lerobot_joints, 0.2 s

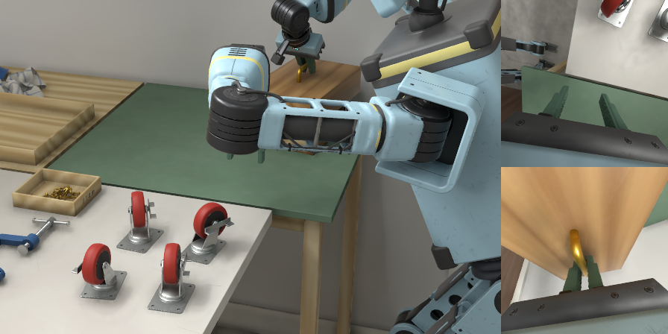R joints 147 43 -122 112 94 -105 157, 453 -335 1024, -6 -57 -82, 99 -11 0, 12. L joints 125 39 -94 116 98 -89 -7, 434 146 988, 0 0 -100, 99 11 0, 58. Torso joints 420. Base. Camera -161 1634 1748, 33 -84 -44, -93 -37 1
{"right_j1.pos": 146.6, "right_j2.pos": 42.6, "right_j3.pos": -122.5, "right_j4.pos": 111.6, "right_j5.pos": 94.2, "right_j6.pos": -105.1, "right_j7.pos": 156.6, "right_grip.pos": 11, "left_j1.pos": 125.2, "left_j2.pos": 39.0, "left_j3.pos": -94.0, "left_j4.pos": 116.1, "left_j5.pos": 97.8, "left_j6.pos": -88.6, "left_j7.pos": -7.0, "left_grip.pos": 52, "t1.pos": 420.1, "forward.pos": 0.0, "left.pos": 0.0, "turn_left.pos": 0.0}

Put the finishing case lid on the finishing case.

{"right_j1.pos": 145.1, "right_j2.pos": 42.6, "right_j3.pos": -122.7, "right_j4.pos": 111.9, "right_j5.pos": 93.2, "right_j6.pos": -104.0, "right_j7.pos": 157.4, "right_grip.pos": 0, "left_j1.pos": 125.2, "left_j2.pos": 39.1, "left_j3.pos": -94.0, "left_j4.pos": 116.2, "left_j5.pos": 97.8, "left_j6.pos": -88.6, "left_j7.pos": -7.0, "left_grip.pos": 52, "t1.pos": 420.2, "forward.pos": 0.0, "left.pos": 0.0, "turn_left.pos": 0.0}
